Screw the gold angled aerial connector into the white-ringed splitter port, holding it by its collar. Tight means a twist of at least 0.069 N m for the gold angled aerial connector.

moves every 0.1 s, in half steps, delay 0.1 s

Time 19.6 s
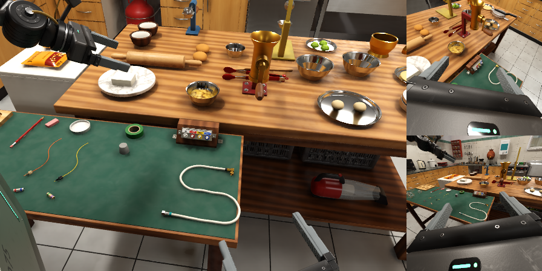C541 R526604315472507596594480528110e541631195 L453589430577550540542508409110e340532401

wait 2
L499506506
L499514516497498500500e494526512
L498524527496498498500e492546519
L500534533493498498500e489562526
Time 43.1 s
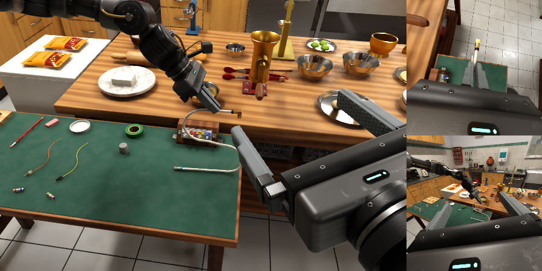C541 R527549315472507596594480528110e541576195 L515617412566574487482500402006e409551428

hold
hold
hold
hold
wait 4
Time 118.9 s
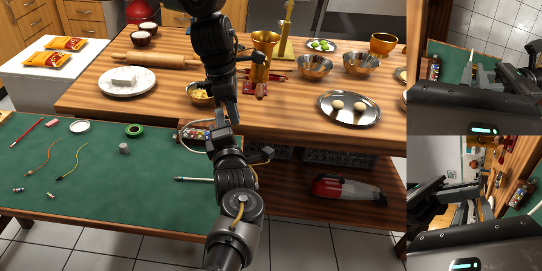C541 R516614401492495600532594507030e500602274 L526615398530595494490497401011e448538419

R500502497
R502502483
R504502465
R506498438494498499500 L497500500501498502500
R507494420489496498500 L496502501503498500500
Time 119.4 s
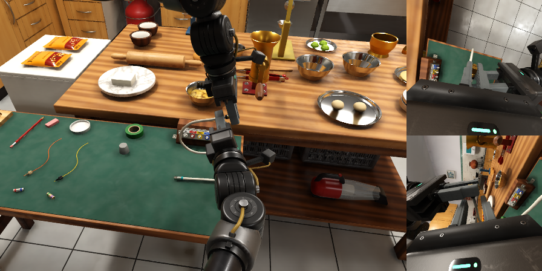C541 R516614398492495600532594507030e499604271 L526616398530595494490497401011e448538419

R511492407482492496500e512522416 L490510503508500501500
R511490404476488495500 L479520506514500502500
R513486408474486495500 L466532511521498504500
R513486410472486496500 L455542516529496506500
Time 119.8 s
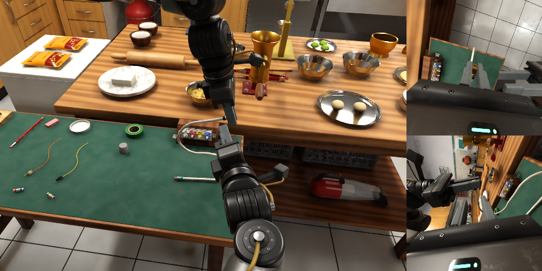C541 R518613381488507599534594497030e501608255 L524617398529596499491502400011e447539419

R509488426476488495500 L450548520535496506500
R508492444482492496500 L447550522536498508500
R504496469489494498500 L444550529536498508500
R502498489 L442552536538498507500
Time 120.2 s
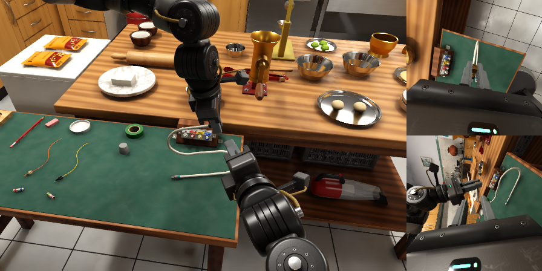C541 R520611365481523595538591485030e511607243 L514626402525595520492523403011e447543418

L440556547538496507500
L442556556538496507500
L441556561536496508500
L444554562536498508500
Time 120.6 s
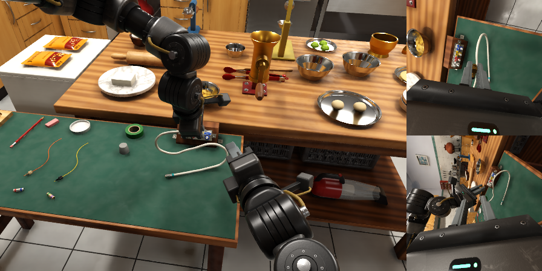C541 R521611364480526595538591483030e512606242 L503637411520588544493546411011e447549416

L448554561536498505500
L454554559536498505500
L467554557532496506500
L484552552529498506500
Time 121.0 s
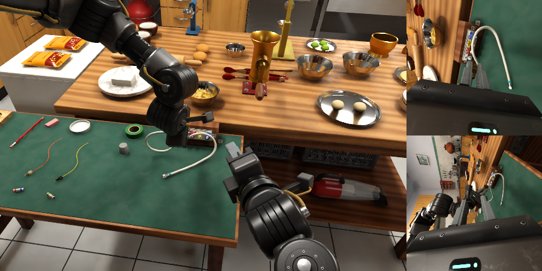C541 R521610364480525595538591484030e512606242 L492648423516575564492566425011e445557413

L495548544521498504500
L502538536514500502500
L503526528507500500500
L502516519
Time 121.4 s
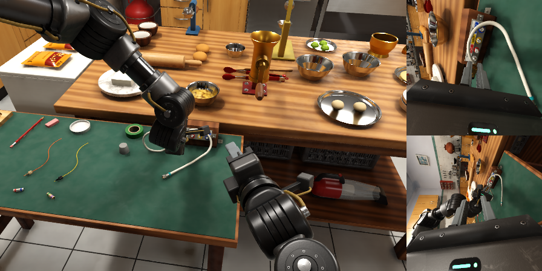C541 R521611364480525595538591484030e512606242 L491658432512565575490576436011e448564408

L501508512
L501504504500500500500
hold
hold
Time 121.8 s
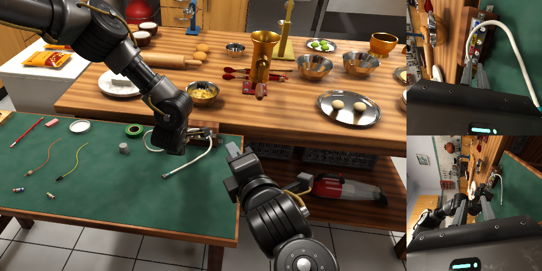C541 R521610364480525595538591484030e512606242 L491660435512564576490577437011e449564407

hold
L499490498500506503500
L498478497499514506500
L495460496502522509500
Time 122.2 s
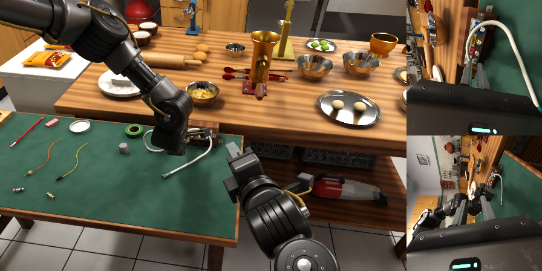C541 R521611364480525595538591484030e512606242 L491659435513564576489577437011e449564407

L492450493501528512500
L494444495501532514500
L494446499502532513500
L494460515506528511500e475454534
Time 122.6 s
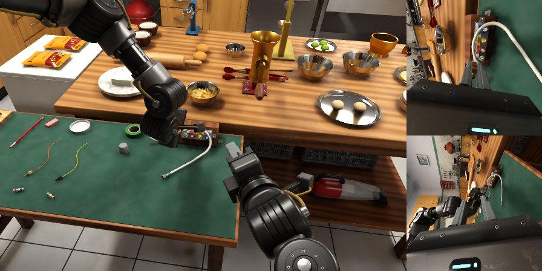C541 R521611364480525595538591484030e512606242 L490650434522565573472576441011e446554414

L492474533510522510500e470468530
L494490552515516506500e470484523
L497500560517510502500e475498514
L497512547512500499500e484516502
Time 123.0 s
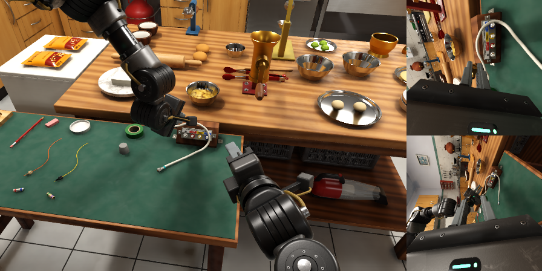C541 R521610364480525595538591484030e512606242 L489644439529562573458577451011e441547420

L499520526506492495500e486530495
L503528498498482491500e483550488
L504532479493474488500e483562480
L505536466489470486500
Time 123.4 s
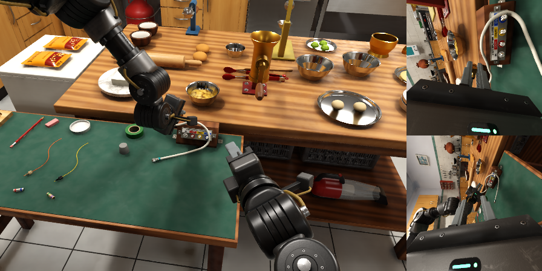C541 R521611364480525595538591484030e512606242 L489649445526558577464580452011e437556418

L507538462488468484500
L507538462488468484500
L506536468488472487500
L505530476490478490500
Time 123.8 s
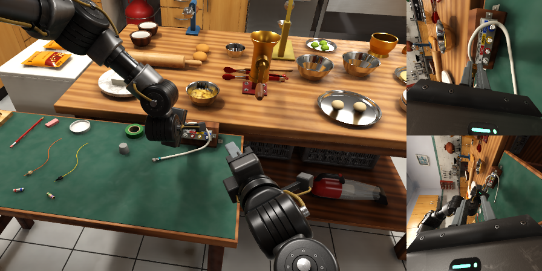C541 R521611364480525595538591484030e512606242 L490655439517562577482579441011e437565413

L502524486495486494500
L501514494498492497500
L500506497499498498500
hold
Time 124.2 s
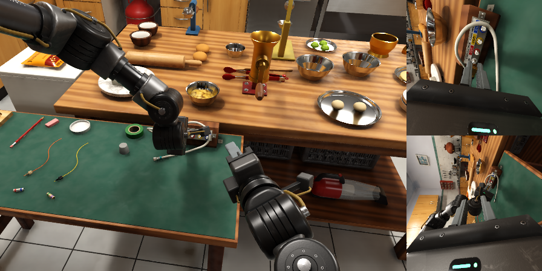C541 R521611364480525595538591484030e512606242 L491660435511565576493576436011e438570409

hold
hold
L500502503
L502504506500498497500
L502506506
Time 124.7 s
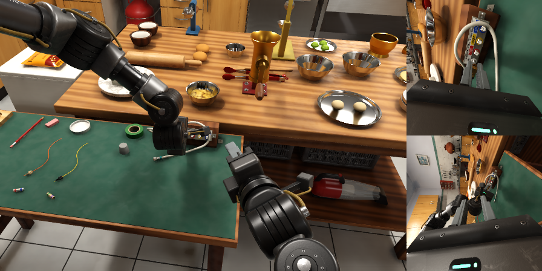C541 R521610364480525595538591484030e512606242 L491661436511565575493576436011e438570409

L501506504
L501506504
L501504504
L501502504
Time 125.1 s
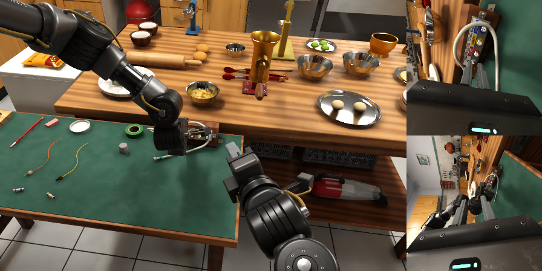C541 R521611364480525595538591484030e512606242 L491662437512564576495576436011e438570409

L501502504
L501504504
L500504503
L500500497
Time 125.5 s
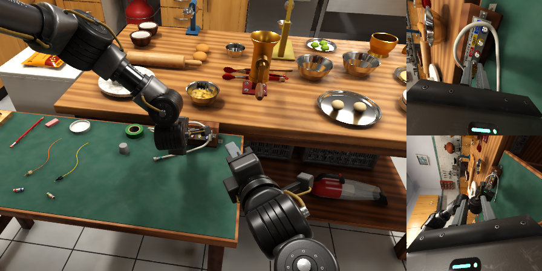C541 R520610364480525595538591484030e512606242 L491662438511564576495577436011e439570409

hold
hold
hold
hold
hold
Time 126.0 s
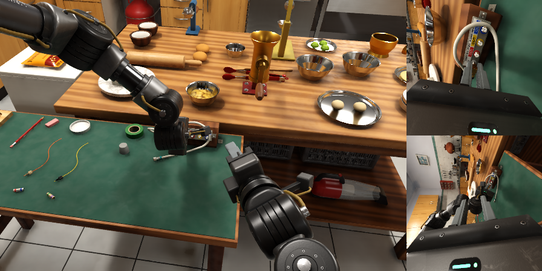C541 R521610364480525595538591484030e512606242 L491662437512564576495576436011e439570409

hold
L499500498
hold
hold
hold
L498500501
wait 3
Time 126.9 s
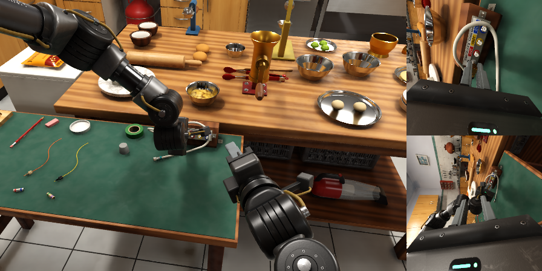C541 R521610364480525595538591484030e512606242 L491662437512564576495576436011e439570409

hold
hold
hold
hold
hold
hold
L498498501
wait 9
L502500499
hold
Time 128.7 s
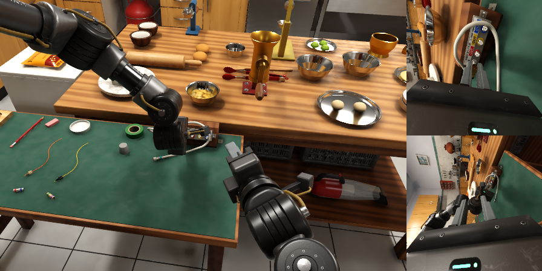C541 R521611364480525595538591484030e512606242 L491662437512564576495576436011e438570409

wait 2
L500500503
L501502504
hold
L501502502
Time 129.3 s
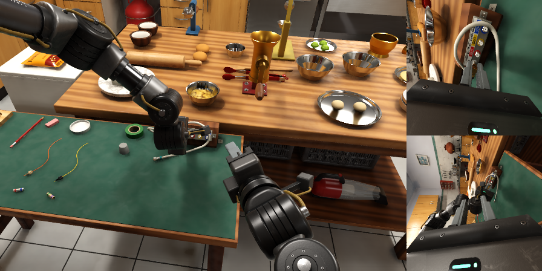C541 R521610364480525595538591484030e512606242 L491662437512564576495576436011e439570409

L500502503
L500504503
L500504503
L500502503
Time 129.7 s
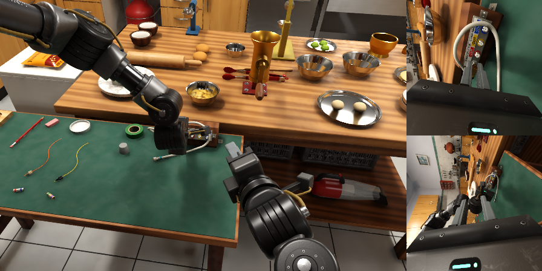C541 R521611364480525595538591484030e512606242 L491662438512564576494576436011e439570409

L500500500
hold
hold
hold
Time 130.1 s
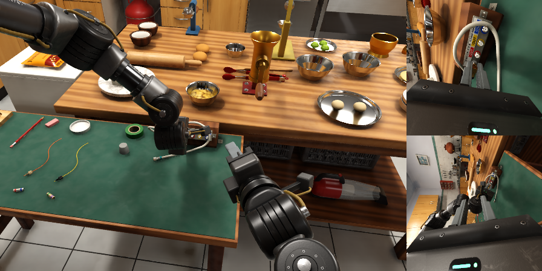C541 R521611364480525595538591484030e512606242 L491663438511564576495576436011e439570409

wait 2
L500500500505530534500
L500500500511560569500
L500500500514576589500
L500500500513574588510
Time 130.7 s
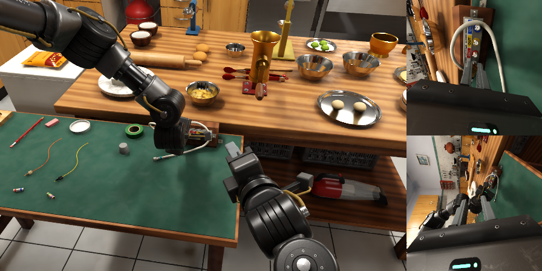C541 R520610364480525595538591484030e512606242 L491663438512564576467574442011e443568408

L500500500509550558507
hold
L500500500501504504500
hold
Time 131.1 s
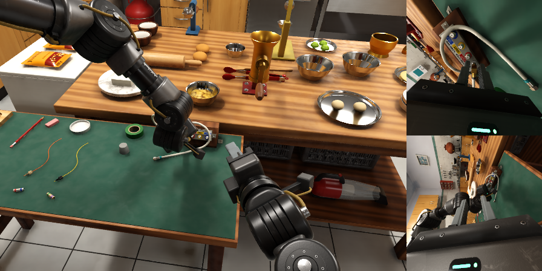C541 R521611364480525595538591484030e512606242 L491663438512564576423554466018e450564406

hold
L502500499499494496500
L502500499495468466500
L500500500490442433500
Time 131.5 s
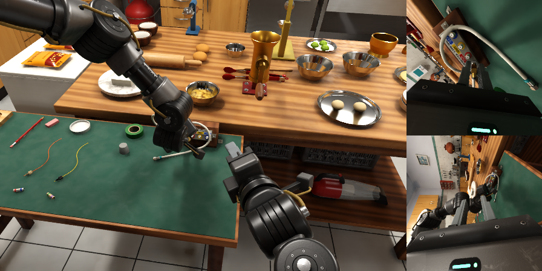C541 R521610364480525595538591484030e512606242 L491663438512564576424555465018e450564405

L498500501489426411500
L498500501488422407500
L500500500488422407500
L500498500486422408500
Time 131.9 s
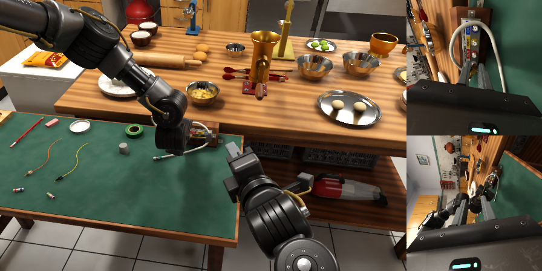C541 R521610364480525595538591484030e512606242 L491663438511564576483576438018e442569408

L499500498486422408500
L499502498487428412500
L498502497494452442500
L498502497496480475500
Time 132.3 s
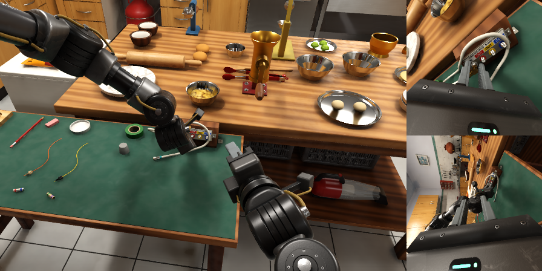C541 R521610364480525595538591484030e512606242 L491662439511564576566552446019e430576409

hold
L502504496500502500491
L500504497500502500491
L500504497498502501491
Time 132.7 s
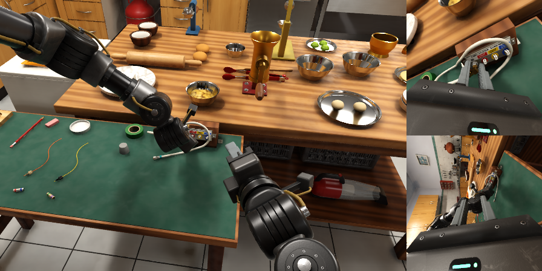C541 R521611364480525595538591484030e512606242 L491662439511564576571548449019e430576409

L498502497500502503493
L498502497501502502493
L498502497500502500493
L498502497498500501494
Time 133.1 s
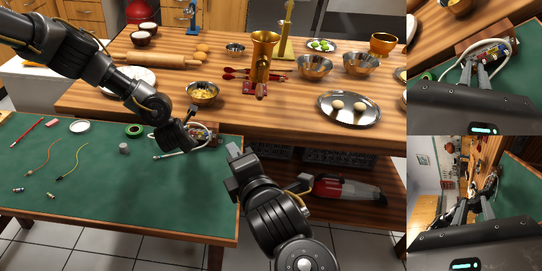C541 R521611364480525595538591484030e512606242 L492662438511564576571548449012e430576409

L496502498500500503494
L496502498502506509494
L498502497505532536500
L498502497510558570500
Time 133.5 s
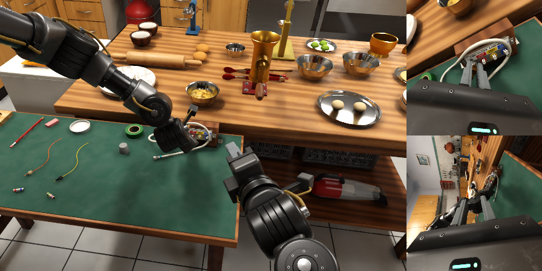C541 R521611364480525595538591484030e512606242 L492662438511564576570549448011e430576409

L498502497513574588500e543476498
L496502498514578592500
L496502498513580595500
L497500500513580595500
